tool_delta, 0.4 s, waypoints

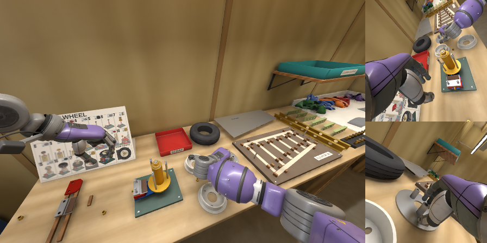R 208 521 433, 37 87 32, 66 -49 57, 36, tips 15 21 124, 23 73 125, 7 72 125, -10 40 66. L -261 306 267, 1 100 0, -72 1 -69, 30, tips 15 -25 124, 24 -70 125, 6 -70 125, -10 -40 66. Base. Head 1 33. Camera 1373, 0 54 84, 100 0 0

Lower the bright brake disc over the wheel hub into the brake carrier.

R500499502500500500492t500505500i500495500m500495500r500500499 L500500500500500500501t500500500i500500500m500500500r500500500 B500500500 E501499
